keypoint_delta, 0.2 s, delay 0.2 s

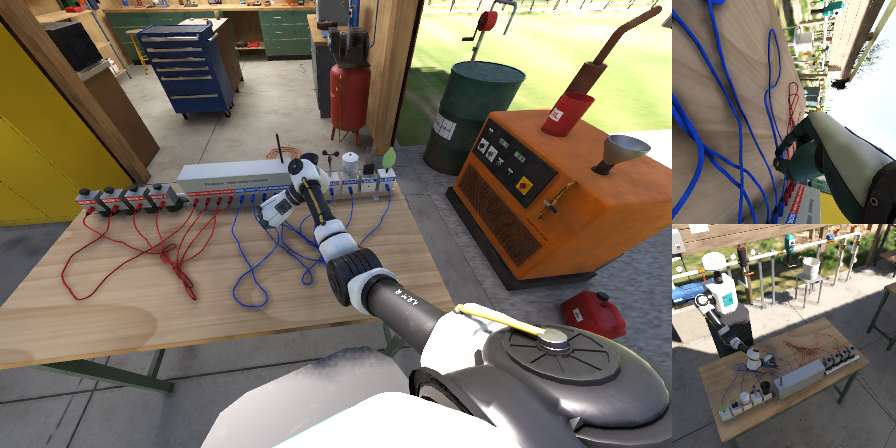R -224 562 500, -63 70 35, -49 0 -87, 2, tips 15 35 124, 16 59 126, 7 45 64, -10 43 56, -22 41 52. Base. Head -22 48. Camera 635, 0 75 66, 100 0 0

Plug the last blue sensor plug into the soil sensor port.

R520500502498500497503500505t501509497i501491497m500500500r500500500l500500500 B500500500
